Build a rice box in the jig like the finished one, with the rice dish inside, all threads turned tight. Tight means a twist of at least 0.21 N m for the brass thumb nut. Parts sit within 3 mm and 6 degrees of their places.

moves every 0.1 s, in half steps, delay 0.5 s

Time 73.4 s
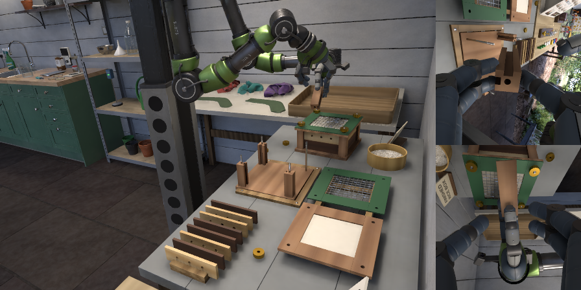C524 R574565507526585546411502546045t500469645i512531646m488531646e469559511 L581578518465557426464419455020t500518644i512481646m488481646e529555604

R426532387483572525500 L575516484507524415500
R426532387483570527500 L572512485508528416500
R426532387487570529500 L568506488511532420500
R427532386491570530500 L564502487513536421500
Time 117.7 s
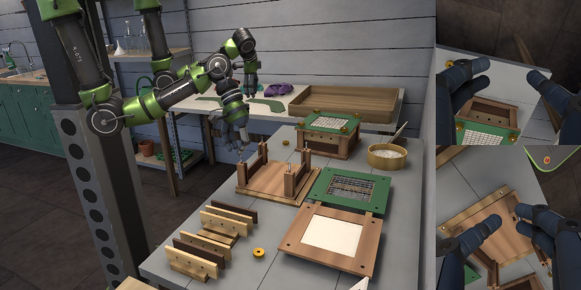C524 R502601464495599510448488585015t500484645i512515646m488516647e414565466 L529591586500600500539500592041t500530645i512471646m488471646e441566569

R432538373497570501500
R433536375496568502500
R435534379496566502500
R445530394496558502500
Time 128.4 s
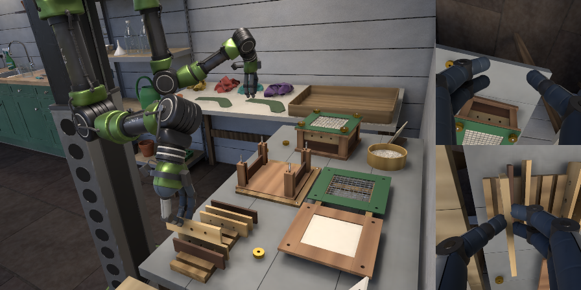C524 R471606399503600508542492590001t500491644i512509646m488509646e408565461 L529591585500600500539500592041t500530645i512471646m488471646e441566569

R611474599503440499500
R611474599503440499500
R611474599503440499500
R609474598503440499500
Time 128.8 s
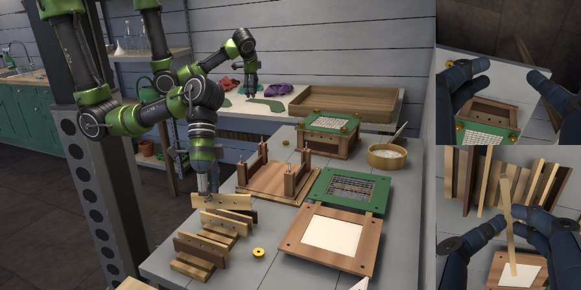C524 R489601415500600509510491599001t500491644i512509646m488509646e413565460 L529591585500600500539500592041t500530645i512471646m488471646e441566569

R609474598503440499500
R609472598503440499500
R611472599503440499500
R608474596503442499500
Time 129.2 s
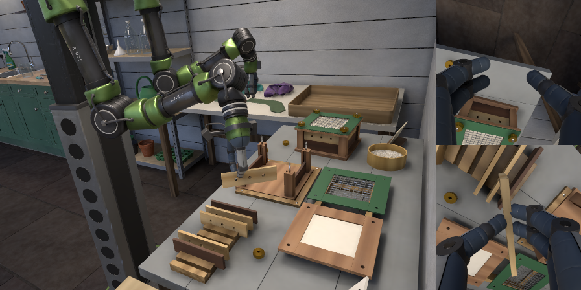C524 R508597432496599509475490596001t500491644i512509646m488509646e424563460 L529591585500600500539500592041t500530645i512471646m488471646e441566569

R603476593503444499500
R590486583503450499500
R574502568503460499500
R551530547503472499500
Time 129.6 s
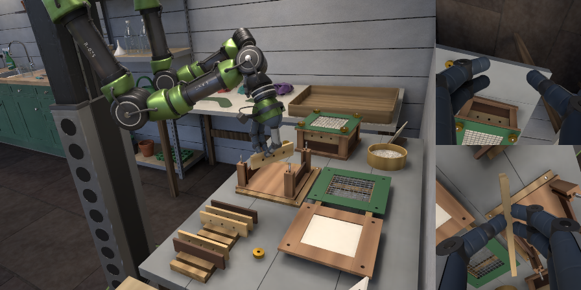C524 R527593448492599508443489581001t500491644i512509646m488509646e438559463 L529591586500600500539500592041t500530645i512471646m488471646e441566569

R532560529503482499500
R515576514501490498500
R504576505
R497558501
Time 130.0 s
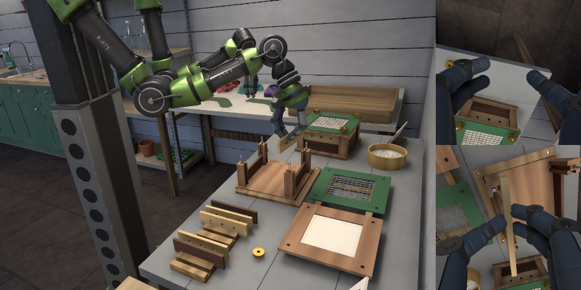C524 R544591463489599506421487560001t500491644i512509646m488509646e452552466 L529591586500600500539500592041t500530645i512471646m488471646e441566569

R496534500
hold
hold
hold
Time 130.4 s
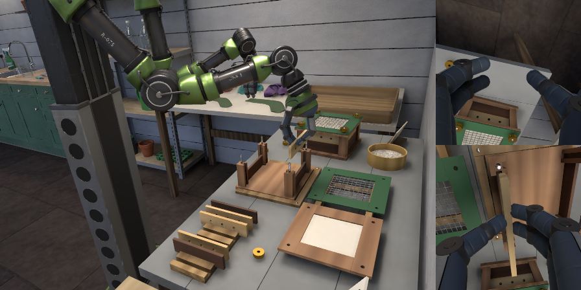C524 R549602467488599506417487553001t500491644i512509646m488509646e454551468 L529591586500600500539500592041t500530645i512471646m488471646e441566569

hold
hold
Rt500525485m500476487
R498496496
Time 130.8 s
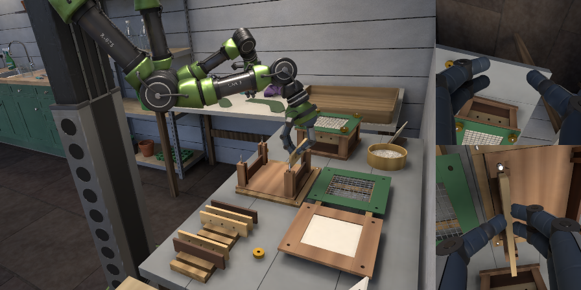C524 R548606467489599506416487553001t500491644i512509646m488509646e453551468 L529591586500600500539500592041t500530645i512471646m488471646e441566569

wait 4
R497502501501498498500
R497504501
R497506501501496498500
R497506501
R497508501
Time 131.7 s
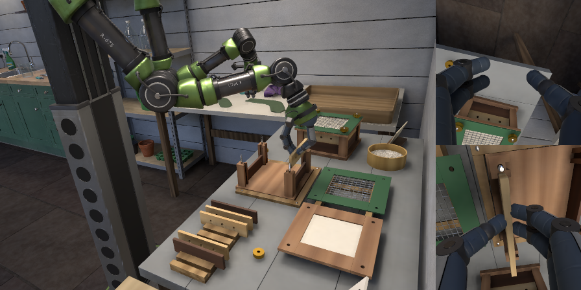C524 R548606466489599506417487554001t500491644i512509646m488509646e453551467 L529591586500600500539500592041t500530645i512471646m488471646e441566569

R497508501
R498508499
R498508499
R497508498
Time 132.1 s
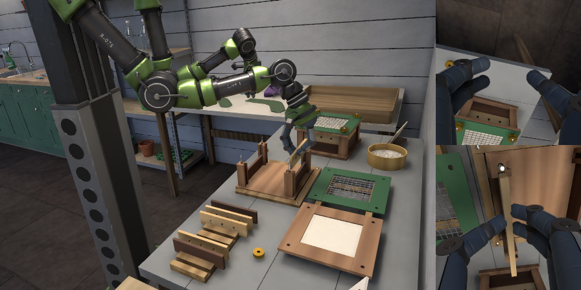C524 R548607467489599506415488552001t500491644i512509646m488509646e453551467 L529591586500600500539500592041t500530645i512471646m488471646e441566569

R497506498
R496504500
hold
hold
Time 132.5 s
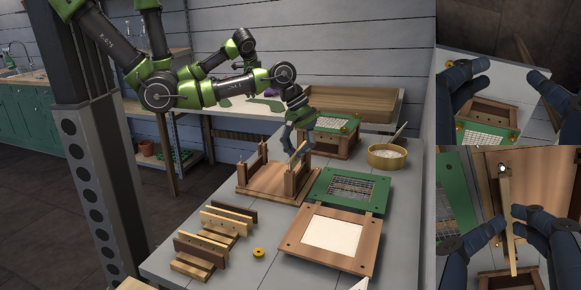C524 R548609467489599506415488552001t500491644i512509646m488509646e453551467 L529591586500600500539500592041t500530645i512471646m488471646e441566569

hold
R498516499
R498532499501498498500
R498544499
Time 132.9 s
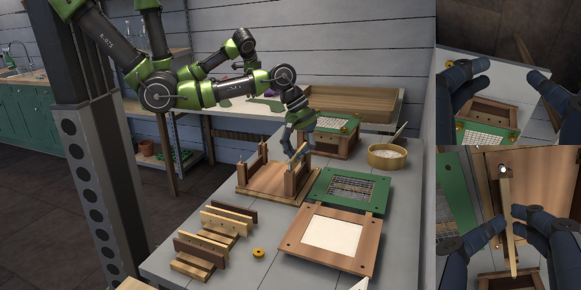C524 R548610467489599506415488552001t500491644i512509646m488509646e453551467 L529591586500600500539500592041t500530645i512471646m488471646e441566569

R498542499
R498530499
hold
hold
hold
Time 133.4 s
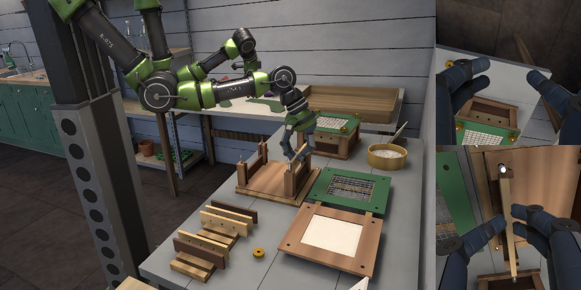C524 R548613467490599507415488551001t500491644i512509646m488509646e453551467 L529591586500600500539500592041t500530645i512471646m488471646e441566569

hold
Rt500513494i500487495m500487494
Rt500501500i500499500m500499500
Rt500499500i500501500m500501500
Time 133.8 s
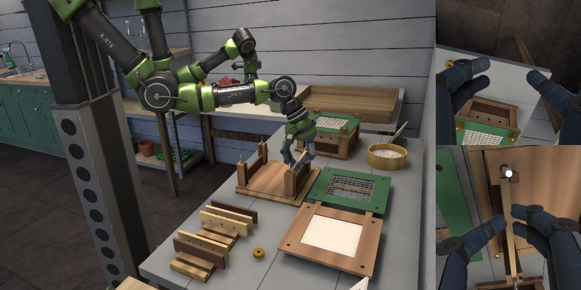C524 R548618467490599507415488551001t500491644i512509646m488509646e453551467 L529591586500600500539500592041t500530645i512471646m488471646e441566569

Rt500498500i500503500m500503500
Rt500498499
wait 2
Rt500499501i500502500m500502500
Rt500498501m500503500
Rt500498501i500502500
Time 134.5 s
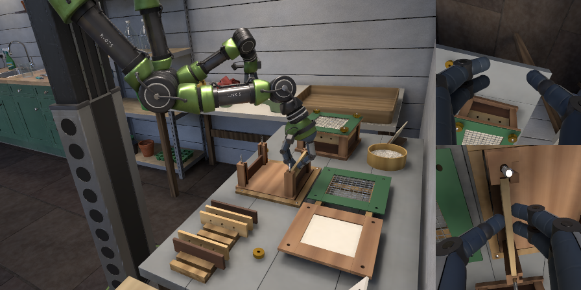C524 R548618467490599507415488551007t500488644i512512646m488512646e453551467 L529591586500600500539500592041t500530645i512471646m488471646e441566569

R496484500t500498501i500502500
R497460498t500498501
R497428498
R497400498500502500500
R488396493500506500500
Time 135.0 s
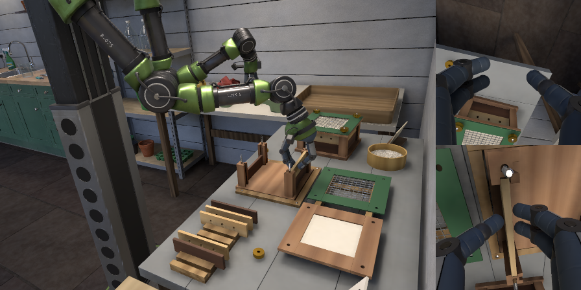C524 R548618467490599507415488551012t500485644i512514646m488514646e453551467 L529591586500600500539500592041t500530645i512471646m488471646e441566569

R475412483500512500500
R455444466499524502500
R433476448499536502500
R413504431500550500500
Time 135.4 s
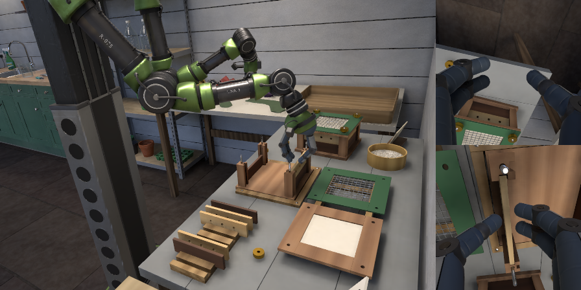C524 R548608467490599507415488551014t500484645i512515646m488515646e452552467 L529591586500600500539500592041t500530645i512471646m488471646e441566569

R394522417500560500500
R382532410500568500500
R377536405497570501500
R377538405497572501500
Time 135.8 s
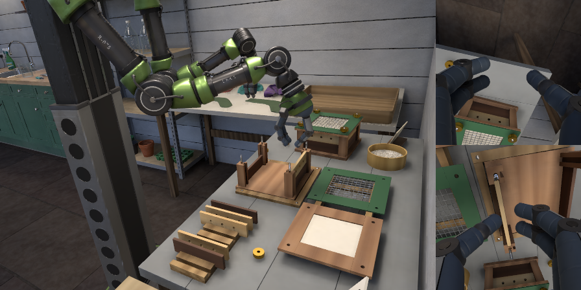C524 R542597462491599508422488561014t500484645i512515646m488515646e448554466 L529591586500600500539500592041t500530645i512471646m488471646e441566569

R377538405497572501500
R377536405497572501500
R376536404497570501500
R376536407499570502500
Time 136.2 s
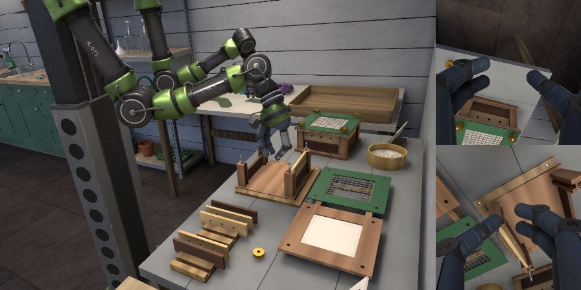C524 R524601448495599510450489586014t500484645i512515646m488515646e433561462 L529591586500600500539500592041t500530645i512471646m488471646e441566569

R376538407499570502500
R378536408498570503500
R382536410496568502500
R396530421496560502500
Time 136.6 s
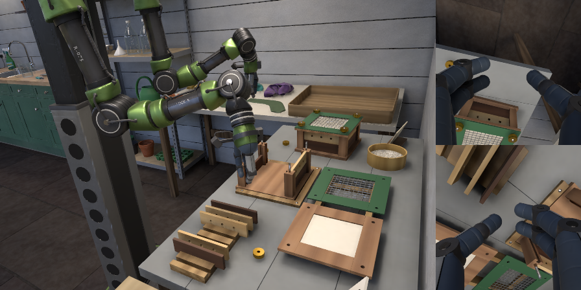C524 R503608432500599511489489599014t500484645i512515646m488515646e418564461 L529591586500600500539500592041t500530645i512471646m488471646e441566569

R414526437497548501500
R441516458499534502500
R470508477
R489502491
